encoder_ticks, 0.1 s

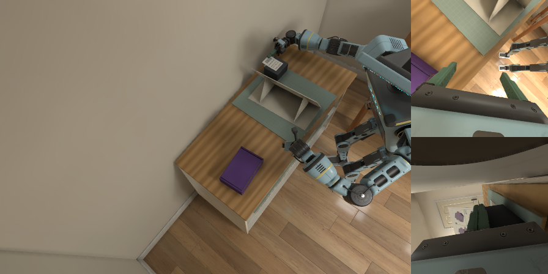R joints 47 51 1 42 134 -73 -14, 561 -578 92, 79 61 -8, 1 -13 -99, 0. L joints 100 36 -67 90 100 -88 -49, 530 126 189, -9 -45 -89, -98 19 0, 100. Torso joints 438. Base. Camera 810 696 1562, 12 -44 -89, -99 4 -16
2582,2630,2054,2530,3569,1217,1891,0,3184,2462,1289,3069,3185,1052,1488,100,438,0,0,2048

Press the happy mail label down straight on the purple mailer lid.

2581,2630,2054,2531,3569,1218,1892,0,3184,2463,1289,3069,3185,1052,1488,100,438,0,0,2048
